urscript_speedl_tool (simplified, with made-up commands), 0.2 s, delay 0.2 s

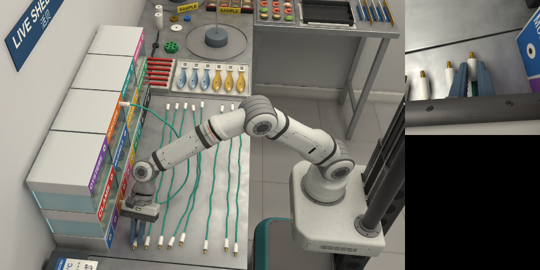R -198 1162 640, -15 77 -62, -97 -1 23, 12. Base. Camera 1181, 1 73 68, 100 -1 0

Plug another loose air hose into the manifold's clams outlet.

speedl(in_tool([0.002, -0.050, -0.110, -0.55, -0.07, 0.37]), a=5)
rq_move(254)
set_base([0.000, 0.000, 0.00])
